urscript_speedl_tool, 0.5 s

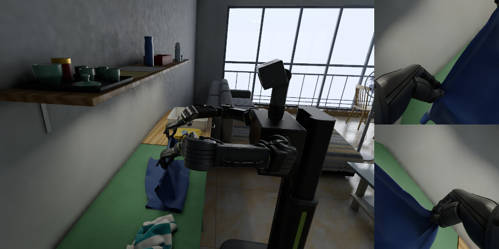R -97 518 1157, -21 98 -3, -97 -21 -12, 0, tips 13 32 105, 18 42 106, 3 39 106, -11 38 102, -23 73 92. L -94 547 889, -20 98 5, 95 21 -22, 0, tips 15 -33 104, 19 -44 106, 4 -36 104, -11 -38 102, -24 -73 92. Base. Camera 1500, 1 35 94, 100 -2 0

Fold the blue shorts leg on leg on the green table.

speedl(in_tool([0.036, -0.115, -0.083, 0.12, 0.01, -0.06]), a=5) # right
rq_move(255) # right
set_thumb([0.000, 0.000, 0.000]) # right
set_index([0.000, 0.000, 0.000]) # right
set_middle([0.000, 0.000, 0.000]) # right
set_ring([0.000, 0.000, 0.000]) # right
set_little([0.000, 0.000, 0.000]) # right
speedl(in_tool([0.008, 0.095, -0.057, -0.10, 0.01, 0.06]), a=5) # left
rq_move(254) # left
set_thumb([0.000, 0.000, 0.000]) # left
set_index([0.000, 0.000, 0.000]) # left
set_middle([0.000, 0.000, 0.002]) # left
set_ring([0.000, 0.000, 0.000]) # left
set_little([0.000, 0.000, 0.000]) # left
set_base([0.000, 0.000, 0.000])
